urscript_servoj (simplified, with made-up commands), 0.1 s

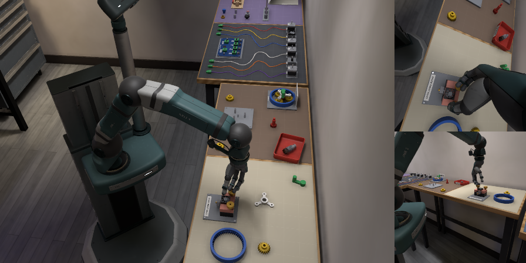R joints -37 25 84 71 -75, 478 278 93, 23 -55 -80, -29 74 -60, 39, tips 15 17 125, 23 71 124, 6 71 123. Torso joints 490. Base. Camera 1146 -166 1117, -65 33 -68, 50 87 -5
servoj([-0.6424, 0.4308, 1.4638, 1.2379, -1.3140])
rq_move(151)
set_thumb([0.015, 0.017, 0.125])
set_index([0.023, 0.071, 0.124])
set_middle([0.006, 0.071, 0.123])
set_torso([0.490])
set_base([0.000, 0.000, 0.0000])

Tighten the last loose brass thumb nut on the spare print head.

servoj([-0.6135, 0.4458, 1.4716, 1.2265, -0.8016])
rq_move(115)
set_index([0.025, 0.085, 0.126])
set_middle([0.008, 0.085, 0.127])
set_torso([0.489])
